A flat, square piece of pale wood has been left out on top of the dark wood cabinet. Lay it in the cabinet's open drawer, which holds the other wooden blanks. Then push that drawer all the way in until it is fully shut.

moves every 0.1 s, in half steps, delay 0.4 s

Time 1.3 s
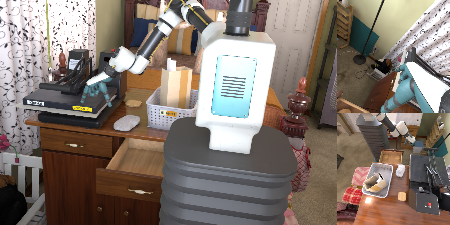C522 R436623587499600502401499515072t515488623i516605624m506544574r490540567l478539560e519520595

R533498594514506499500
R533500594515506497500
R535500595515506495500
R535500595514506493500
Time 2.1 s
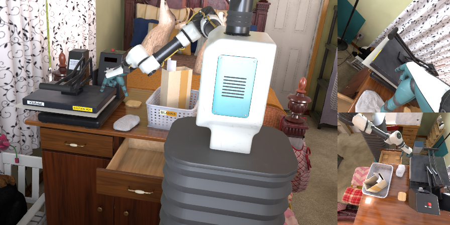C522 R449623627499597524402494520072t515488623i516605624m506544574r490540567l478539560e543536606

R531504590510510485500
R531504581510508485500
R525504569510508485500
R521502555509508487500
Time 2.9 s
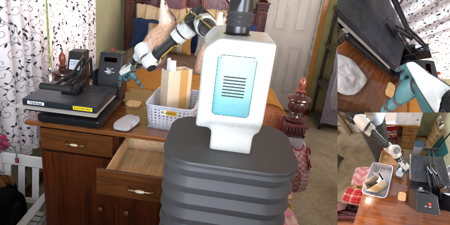C522 R463627665521591536405509531072t515488623i516605624m506544574r490540567l478539560e535536605

hold
hold
hold
R505494494
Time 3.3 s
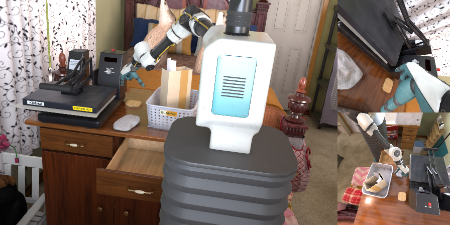C522 R465627670524589537407511534072t515488623i516605624m506544574r490540567l478539560e530535603

hold
R504494493
R502496494
hold
hold
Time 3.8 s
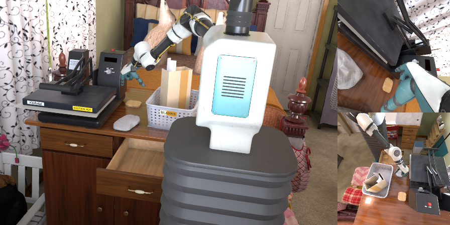C522 R465627670524589538407511534072t515488623i516605624m506544574r490540567l478539560e531535603

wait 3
R503494497e503508500
Re504512501
Re507514501
Re507512501
Re507514501
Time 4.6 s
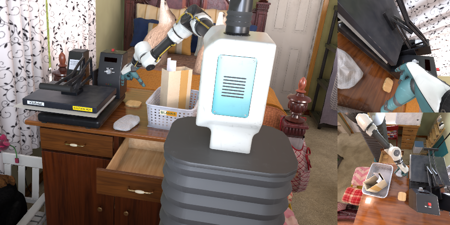C522 R465627670524589538407511534072t515488623i516605624m506544574r490540567l478539560e531535604

Re509518502
Re512520502
Re513524503
Re514526502
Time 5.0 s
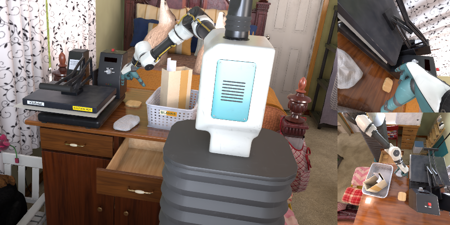C522 R465626670524589538407511534072t515488623i516605624m506544574r490540567l478539560e534538604

R501494496e514528502
Re516530503
R504494495e516534503
Re516538503
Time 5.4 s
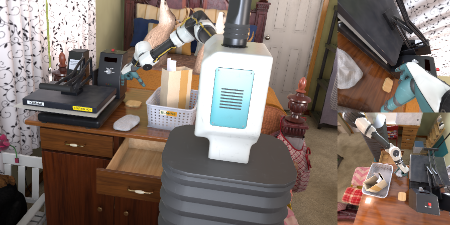C522 R465626670524589538407511534072t515488623i516605624m506544574r490540567l478539560e537542604

Re516540503
R503496497e516544503
Re514546502
Re513548503
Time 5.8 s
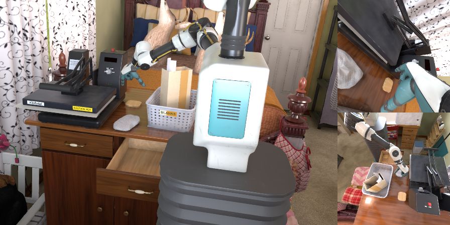C522 R465626670524589538407511534072t515488623i516605624m506544574r490540567l478539560e541548605

Re512550502
R503494497e510552503
Re509552502
Re506552502
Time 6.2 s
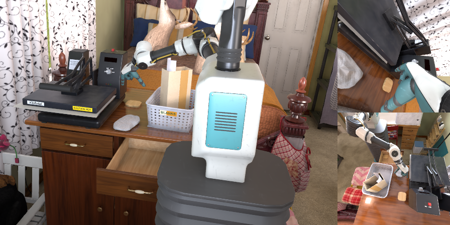C522 R465626670524589538407511534072t515488623i516605624m506544574r490540567l478539560e545558606

Re503554503
Re502552501
Re500552503
Re499550502
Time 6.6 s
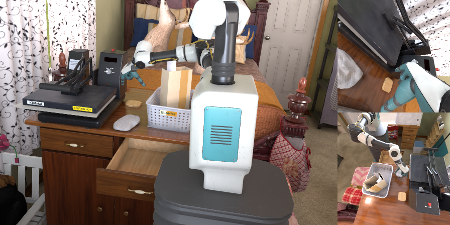C522 R465626670524589538407511534072t515488623i516605624m506544574r490540567l478539560e547569606

Re496548502
Re494544500
Re494540500
Re493534499
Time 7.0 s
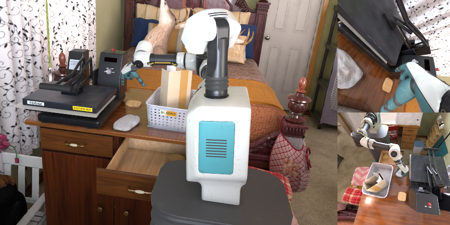C522 R465626670524589538407511534072t515488623i516605624m506544574r490540567l478539560e548580607

Re490532499
R504496495e491532498
Re490528497
Re490522497
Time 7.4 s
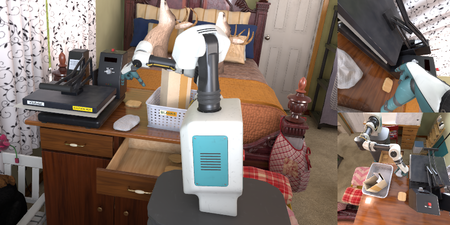C522 R465626670524589538407511534072t515488623i516605624m506544574r490540567l478539560e547590607

Re490520494
Re487518494
R503498497e487518491
Re487516491
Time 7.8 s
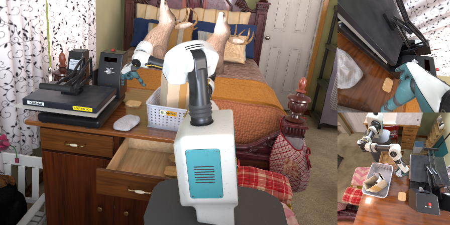C522 R465626670524589538407511534072t515488623i516605624m506544574r490540567l478539560e546596607

Re487512491
Re488510492
Re485510493
R503498497e488512492
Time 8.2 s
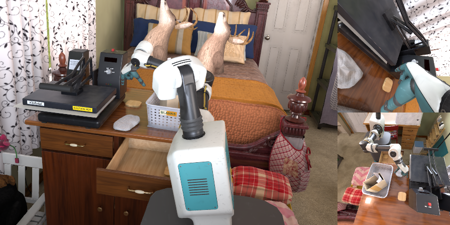C522 R465626670524589538407511534072t515488623i516605624m506544574r490540567l478539560e543600605

Re485510493
Re488508492
R503498497e487510494
R503500497e488510495
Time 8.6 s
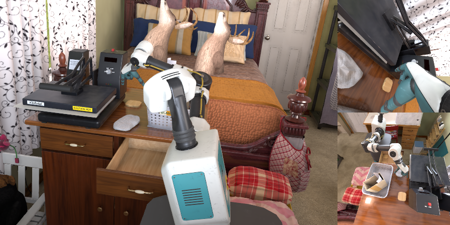C522 R465626670524589538407511534072t515488623i516605624m506544574r490540567l478539560e542602603

R501500498501500498500e488508495
R501498498e490504497
Re491506498
hold
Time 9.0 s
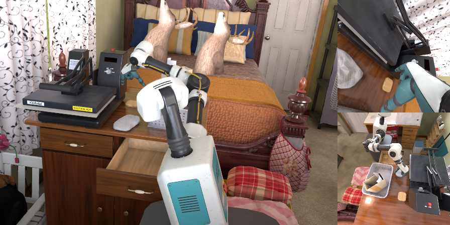C522 R465626670524589538407511534072t515488623i516605624m506544574r490540567l478539560e540604601

hold
hold
hold
hold
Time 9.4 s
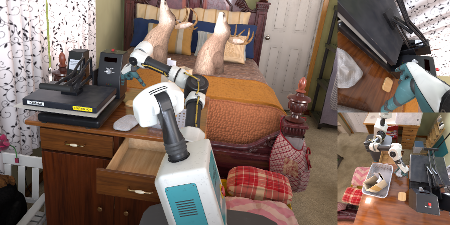C522 R465626670525589538407511534072t515488623i516605624m506544574r490540567l478539560e538605600

R500510513500500503500
R500520531
R504534554503498505500
R507540569505498507500
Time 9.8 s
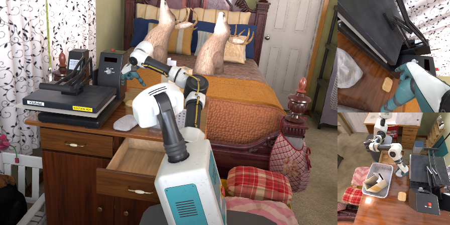C522 R465626670525589538407511534072t515488623i516605624m506544574r490540567l478539560e538605600

R513548580508500506500
R518548584512500505500
R519552582513500503500
R521552581516500500500
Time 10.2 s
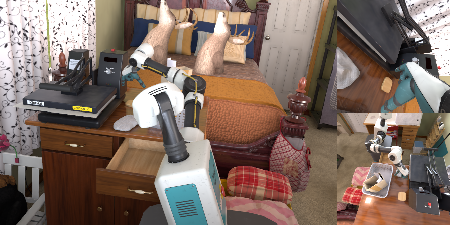C522 R465630676522589539406509534072t515488623i516605624m506544574r490540567l478539560e536607601

R516552571515498497500
R511554562517498496500
R496550544517496496500
R487548528515494497500
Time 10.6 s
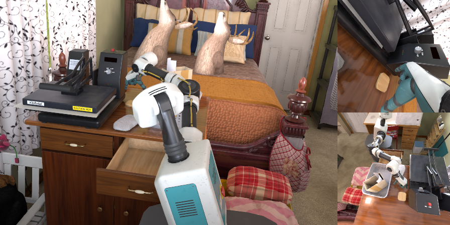C522 R468641695519588544406503534072t515488623i516605624m506544574r490540567l478539560e531612604

R481540516513494500500
R482532506507496501500
R486522498504498501500
R491514492
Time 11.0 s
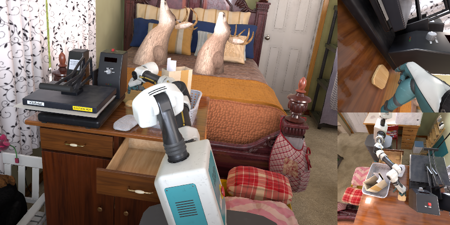C522 R469653709520582554405502532072t515488623i516605624m506544574r490540567l478539560e519615605

R498508490502498501500
hold
hold
hold
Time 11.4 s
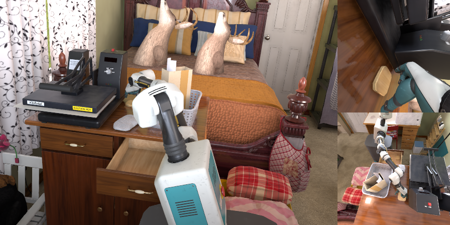C522 R465660713519578559405501530072t515488623i516605624m506544574r490540567l478539560e511619605

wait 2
R505500491
R505504491
R505508491
R503508490
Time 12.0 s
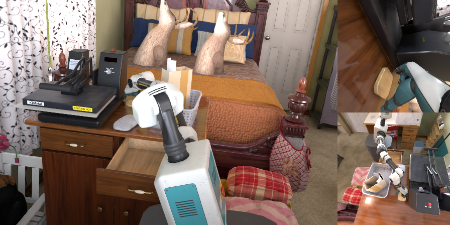C522 R464662713518578560404500529072t515488623i516605624m506544574r490540567l478539560e512619605

R503506490
R503506490
R505506491
R505508491
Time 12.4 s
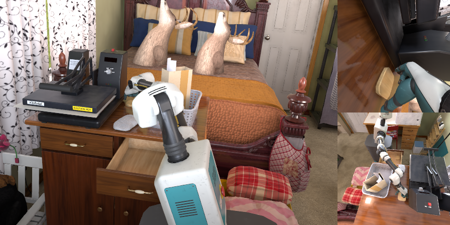C522 R464663713518578560404500529072t515488623i516605624m506544574r490540567l478539560e512620605

R505508491
R504508493
R504506493
R503506490
